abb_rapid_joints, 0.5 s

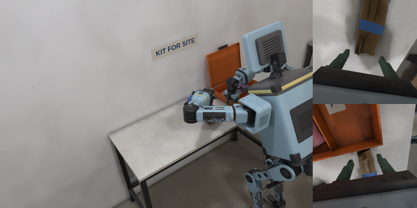R joints 120 9 -101 97 -89 78 -4, 442 28 51, 0 1 -100, -100 -3 0, 67. L joints 118 57 -100 120 -95 83 -26, 436 259 52, 0 1 -100, -100 -1 0, 85. Torso joints 399. Base. Camera -715 1165 1213, 76 -33 -56, -48 -87 -13
T_ROB_R: MoveAbsJ [119.6,8.7,-101.2,96.6,-89.1,78.5,-4.3], vmax, fine, tool0;
T_ROB_R: g_MoveTo 67.1;
T_ROB_L: MoveAbsJ [117.7,56.7,-99.6,119.8,-95.1,82.5,-25.8], vmax, fine, tool0;
T_ROB_L: g_MoveTo 85.3;
Set_torso [398.6];
Set_base [0.0,0.0,0.0];

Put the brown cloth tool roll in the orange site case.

T_ROB_R: MoveAbsJ [117.1,8.3,-103.1,95.7,-91.9,76.4,-4.3], vmax, fine, tool0;
T_ROB_L: MoveAbsJ [116.1,56.1,-102.6,118.8,-97.9,79.0,-25.5], vmax, fine, tool0;
Set_base [0.0,-0.1,0.0];
